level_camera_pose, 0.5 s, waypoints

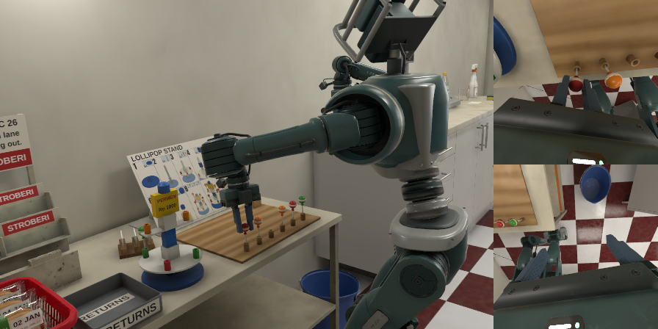R 345 247 1610, 0 100 0, 53 0 85, 110. L -33 480 1191, 9 98 -15, 89 -1 46, 25. Base. Camera 565, -1 24 97, 100 6 0
R586562653500600500553500585110 L492620548509598485589499546025 B500500500

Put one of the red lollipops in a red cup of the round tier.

L489607548509598485588499547021
